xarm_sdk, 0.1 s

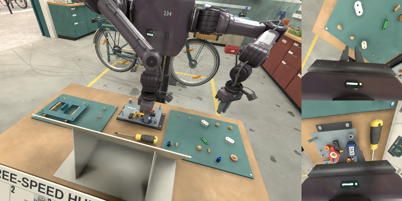R 416 42 53, 0 0 -100, 100 -1 0, 25. L 291 388 96, 0 0 -100, 57 -82 0, 18. Base. Camera 908 144 548, -78 -15 -61, -25 97 8
right.set_servo_cartesian([416.0, 42.1, 53.2, 179.8, -0.1, 89.7])
right.set_gripper_position(194)
left.set_servo_cartesian([291.0, 388.0, 95.6, -180.0, -0.2, 34.5])
left.set_gripper_position(141)
base.move(0.0, 0.0, 0.0)

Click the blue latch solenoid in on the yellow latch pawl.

right.set_servo_cartesian([415.4, 41.0, 38.9, 180.2, 0.0, 89.8])
right.set_gripper_position(111)
left.set_servo_cartesian([292.1, 388.2, 95.3, -179.9, -0.1, 34.5])
base.move(0.1, 0.1, 0.0)
